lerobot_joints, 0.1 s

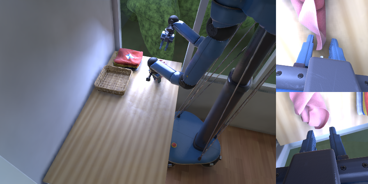R joints 6 -3 115 9 -105 -106, 439 -217 177, 14 14 -98, 96 22 17, 31. L joints -27 4 77 20 -79 -86, 386 -26 17, -12 -32 -94, -94 34 0, 34. Torso joints 788. Base. Camera 62 968 1036, 29 -59 -75, -88 -47 3
{"right_j1.pos": 5.8, "right_j2.pos": -2.6, "right_j3.pos": 115.1, "right_j4.pos": 9.3, "right_j5.pos": -104.9, "right_j6.pos": -106.1, "right_grip.pos": 33, "left_j1.pos": -27.2, "left_j2.pos": 4.5, "left_j3.pos": 76.5, "left_j4.pos": 20.0, "left_j5.pos": -79.2, "left_j6.pos": -86.3, "left_grip.pos": 37, "t1.pos": 788.3, "forward.pos": 0.0, "left.pos": 0.0, "turn_left.pos": 0.0}

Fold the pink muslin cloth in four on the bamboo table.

{"right_j1.pos": 5.8, "right_j2.pos": -2.5, "right_j3.pos": 115.1, "right_j4.pos": 9.3, "right_j5.pos": -104.9, "right_j6.pos": -106.1, "right_grip.pos": 33, "left_j1.pos": -27.1, "left_j2.pos": 4.5, "left_j3.pos": 76.5, "left_j4.pos": 20.0, "left_j5.pos": -79.2, "left_j6.pos": -86.3, "left_grip.pos": 0, "t1.pos": 788.3, "forward.pos": 0.0, "left.pos": -0.1, "turn_left.pos": 0.0}
